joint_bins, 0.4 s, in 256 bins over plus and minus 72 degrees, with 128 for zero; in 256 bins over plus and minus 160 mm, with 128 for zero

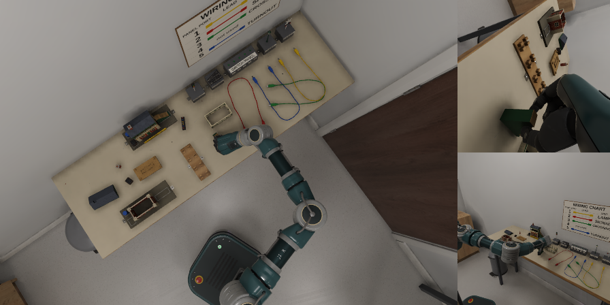R joints 113 104 -124 76 136 -62 -127, 396 -583 51, 51 -15 -85, 31 95 2, 9, tips 15 30 124, 16 65 125, 7 43 73, -10 40 65, -21 39 59. Torso joints 629. Base. Camera 276 -451 1277, 6 -9 -99, -84 -54 0

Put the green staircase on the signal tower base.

128 128 128 128 128 128 128 4 128 137 128 128 120 128 128 128 128 128 128 128 128 128 128 128 128 128 128
